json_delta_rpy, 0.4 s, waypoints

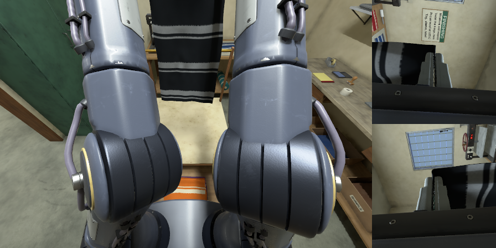R 587 -92 1630, 100 7 0, 0 0 -100, 2. L 586 101 1629, 100 -7 0, 0 0 100, 2. Base. Head 0 50. Camera 51 -1 1600, 64 0 -77, 0 -100 0

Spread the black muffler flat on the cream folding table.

{"right": {"position": {"x": -1.9, "y": 1.6, "z": 0.8}, "rotation": {"roll": -0.1, "pitch": 0.0, "yaw": 0.0}, "grip": 0.00}, "left": {"position": {"x": -1.9, "y": 1.6, "z": 0.7}, "rotation": {"roll": -0.1, "pitch": 0.0, "yaw": 0.0}, "grip": 0.00}, "head": {"pan": 0.1, "tilt": 0.0}}
